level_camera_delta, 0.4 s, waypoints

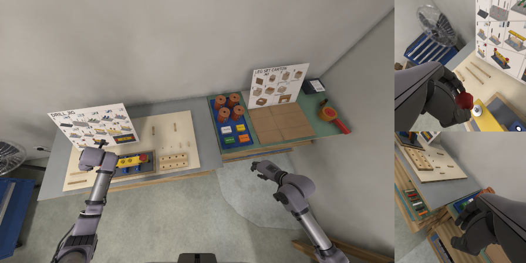R 320 740 90, 0 100 0, -57 0 82, 22, tips 15 29 124, 22 66 126, 5 65 125, -11 40 66, -27 38 60. L -538 735 144, 0 100 0, 100 0 0, 31, tips 14 -21 124, 22 -68 125, 5 -67 125, -12 -43 56, -28 -40 50. Base. Head 0 66. Camera 928, 0 91 41, 100 0 0

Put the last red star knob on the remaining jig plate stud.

R500500500500500500499t500501500i500501500m500500500r500500500l500500499 L503520502500500500485t502478494i499512497m500510496r500500500l500500500 B500500500
